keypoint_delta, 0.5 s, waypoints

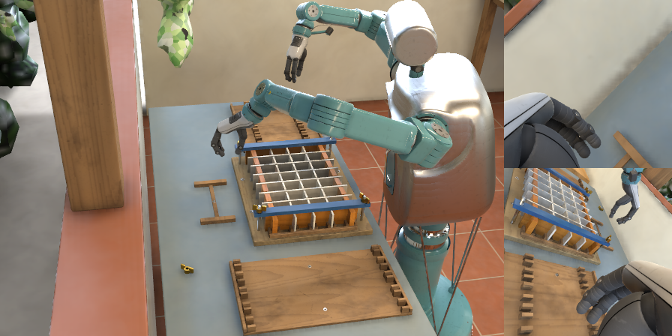R 170 966 1986, 0 100 0, -50 0 -87, 36, tips 15 21 124, 24 72 125, 6 72 125. L -46 993 1542, -2 100 4, 100 2 6, 30, tips 15 -24 124, 24 -69 126, 6 -69 126. Base. Camera 1933, 1 56 83, 100 -2 0

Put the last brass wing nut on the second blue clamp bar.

R500499500t500500500i500500500m500500500 L453498311500501516503501473t500500501i500500500m500499500 B500500500
